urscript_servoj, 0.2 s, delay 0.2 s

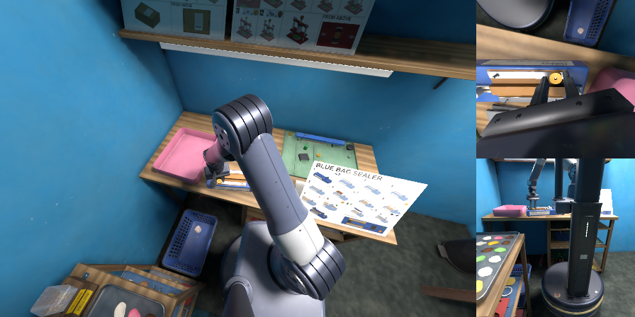R joints -52 54 91 0 35 24, 337 354 867, 0 0 -100, -45 89 0, 30. Torso joints 591. Base. Head 14 56. Camera 10 172 1605, 54 13 -83, 24 -97 0
servoj([-0.9032, 0.9483, 1.5811, 0.0059, 0.6067, 0.4264])
rq_move(186)
set_torso([0.591])
set_base([0.000, 0.000, 0.0000])
set_head([0.2454, 0.9769])

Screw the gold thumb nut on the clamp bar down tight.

servoj([-0.9063, 0.9496, 1.5825, -0.0028, 0.6033, -0.5345])
